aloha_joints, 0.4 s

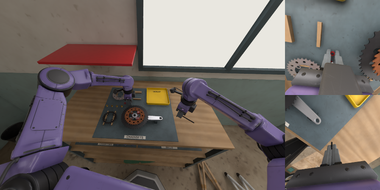R joints 79 40 108 108 -48 -129 -131, 470 -129 124, 0 0 -100, 89 -45 0, 4. L joints 115 29 40 83 -40 -69 -26, 575 218 19, 1 0 -100, -99 -17 -1, 15. Torso joints 730. Base. Head 13 46. Camera 129 18 598, 68 15 -72, 22 -98 0
[2.004, 0.501, 0.699, 1.441, -0.706, -1.207, -0.449, 0.16, 1.380, 0.707, 1.888, 1.878, -0.843, -2.257, -2.291, 0.04, 0.730, 0.000, 0.000, 0.000, 0.220, 0.800]

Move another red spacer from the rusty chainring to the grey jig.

[2.011, 0.502, 0.699, 1.443, -0.701, -1.213, -0.448, 0.32, 1.381, 0.707, 1.887, 1.879, -0.842, -2.257, -2.291, 0.00, 0.730, 0.000, 0.000, 0.000, 0.218, 0.801]
